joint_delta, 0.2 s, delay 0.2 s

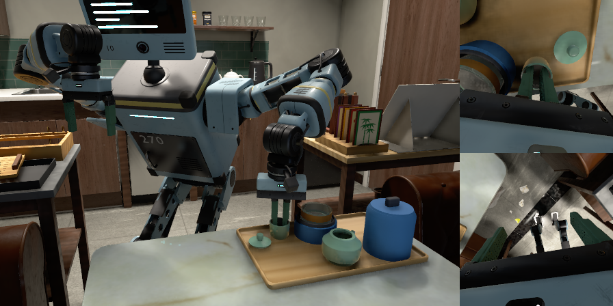R joints 152 5 -88 77 -65 99 -105, 494 30 253, 0 0 -100, 0 -100 0, 110. L joints 27 116 -12 114 107 -61 33, 407 491 38, 1 0 -100, 22 -97 0, 12. Torso joints 265. Base. Camera 1155 650 429, -90 -35 -27, -36 93 0

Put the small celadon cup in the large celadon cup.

L498499500502497503502509
